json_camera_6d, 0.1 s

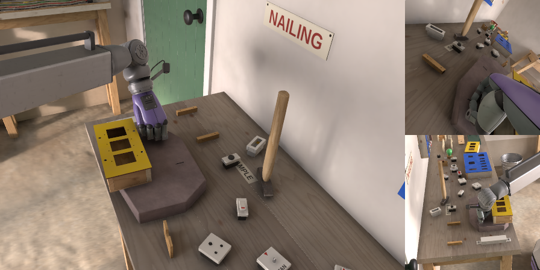R -123 4 912, -4 71 71, 46 64 -61, 0, tips 18 42 102, 20 54 101, 7 34 82, -8 30 74, -17 31 66. Base. Camera 601, 3 -79 -62
{"arm": {"position": [-0.123, 0.004, 0.912], "rotation": [0.886, -0.301, 0.352, 0.461, 0.642, -0.612], "gripper": 0.000, "thumb": [0.018, 0.042, 0.102], "index": [0.020, 0.054, 0.101], "middle": [0.007, 0.034, 0.082], "ring": [-0.008, 0.030, 0.074], "little": [-0.017, 0.031, 0.066]}, "base": [0.000, 0.000, 0.000]}

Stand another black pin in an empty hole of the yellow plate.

{"arm": {"position": [-0.124, 0.006, 0.913], "rotation": [0.886, -0.301, 0.352, 0.461, 0.642, -0.612], "gripper": 0.000, "thumb": [0.018, 0.038, 0.104], "index": [0.019, 0.058, 0.104], "middle": [0.007, 0.035, 0.086], "ring": [-0.008, 0.032, 0.078], "little": [-0.017, 0.032, 0.069]}, "base": [0.000, 0.000, 0.000]}
